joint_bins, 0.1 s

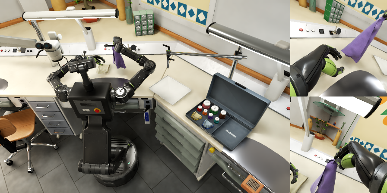R joints 105 40 -75 105 47 -61 72, 590 -75 335, 57 34 -75, 79 4 62, 0, tips 15 44 122, 23 50 125, 5 50 124, -10 43 56, -22 42 51. L joints 74 46 -66 89 109 -43 37, 562 73 148, -21 -82 -53, -97 24 0, 32, tips 15 -23 124, 24 -70 125, 6 -70 125, -10 -40 67, -22 -39 59. Torso joints 354. Base. Camera -938 -536 1235, 69 10 -71, 8 -99 -6

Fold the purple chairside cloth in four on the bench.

128 128 128 128 128 128 128 0 128 128 128 128 128 128 128 128 128 128 128 128 128 128 128 128 128 128 128 128 128 128 85 128 128 128 128 128 128 128 128 128 128 128 128 128 128 128 128 128 128 128
